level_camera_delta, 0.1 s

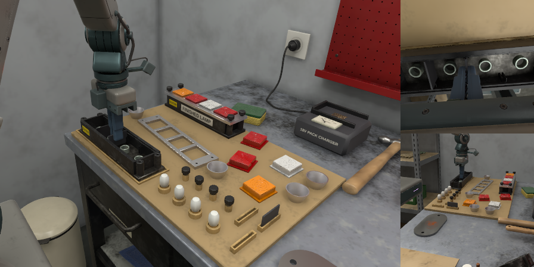R -174 361 647, 0 100 0, 68 0 -73, 2. Base. Camera 415, 2 48 88, 100 -5 0

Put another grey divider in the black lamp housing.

R500505500500500500498 B500500500
